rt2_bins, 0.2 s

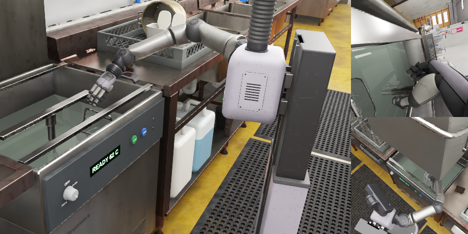R 595 -132 198, 40 16 -90, 7 98 21, 58, tips 13 4 104, 18 75 106, 3 75 105, -10 75 102. Camera 92 1183 828, 14 -89 -44, -98 -19 7

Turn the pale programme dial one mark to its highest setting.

0 115 157 145 147 105 129 74 128 128 128 128 128 128 128 128 128 128 128 128
